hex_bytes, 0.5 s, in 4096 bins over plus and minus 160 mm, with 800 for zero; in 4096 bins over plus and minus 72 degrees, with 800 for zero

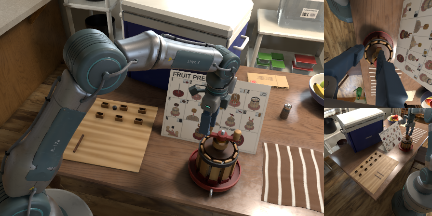R 180 671 666, 0 100 0, 51 0 86, 36. Base. Camera 1706, 2 67 74, 100 -2 0

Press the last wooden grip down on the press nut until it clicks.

8047F48AA80080080098F800800800
